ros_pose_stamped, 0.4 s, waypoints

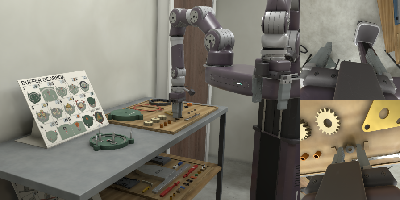R 107 -467 33, 0 1 -100, -81 -58 -1, 35. L 247 339 275, 0 0 -100, 0 -100 0, 94. Base. Camera 980 1118 483, -40 -89 -20, -91 41 1
right_pose: {position: {x: 0.1067, y: -0.4667, z: 0.0335}, orientation: {x: -0.890, y: 0.456, z: 0.003, w: 0.005}}
right_gripper: {position: 0.0349}
left_pose: {position: {x: 0.2472, y: 0.3391, z: 0.2746}, orientation: {x: -1.000, y: 0.000, z: 0.000, w: 0.001}}
left_gripper: {position: 0.0940}
base: {forward: 0.0000, left: 0.0000, turn_left: 0.000}

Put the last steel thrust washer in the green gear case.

right_pose: {position: {x: 0.1070, y: -0.4655, z: 0.0262}, orientation: {x: -0.890, y: 0.456, z: 0.003, w: 0.005}}
left_pose: {position: {x: 0.2474, y: 0.3403, z: 0.2740}, orientation: {x: -1.000, y: 0.000, z: 0.000, w: 0.000}}
base: {forward: 0.0000, left: 0.0001, turn_left: 0.000}
